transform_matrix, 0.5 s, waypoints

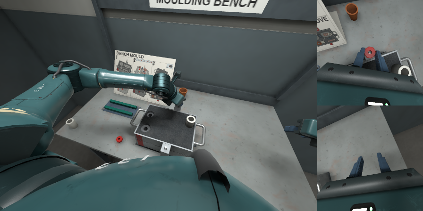R 460 -382 213, 57 -9 -82, -15 -99 1, 40. L 512 63 168, 50 -28 -82, -49 -87 0, 30. Base. Camera 104 26 582, 63 22 -74, 33 -95 0
right matrix: 0.807 -0.149 0.572 0.460 -0.118 -0.989 -0.091 -0.382 0.579 0.006 -0.815 0.213; gripper: 0.040
left matrix: 0.716 -0.491 0.496 0.512 -0.404 -0.871 -0.279 0.063 0.569 -0.001 -0.822 0.168; gripper: 0.030
base: 0.000 0.000 0.000

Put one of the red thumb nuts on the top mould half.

left matrix: 0.716 -0.491 0.496 0.511 -0.404 -0.871 -0.278 0.063 0.569 -0.001 -0.822 0.157; gripper: 0.000
